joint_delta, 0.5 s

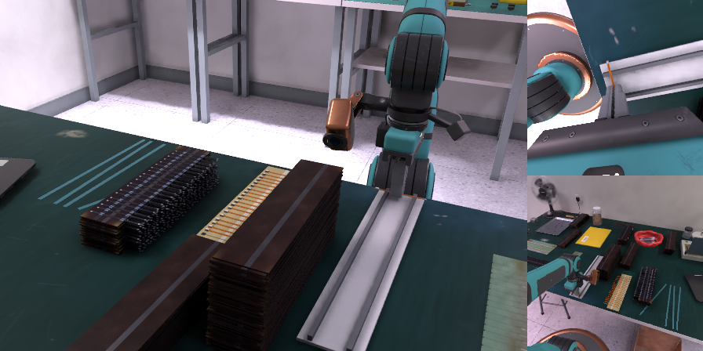R joints -5 -29 143 0 66 98, 330 21 24, 0 0 -100, 100 -5 0, 2. Camera 1165 100 470, -82 -33 -47, -37 93 1

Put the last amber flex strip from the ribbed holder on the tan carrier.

R577504444500552423498
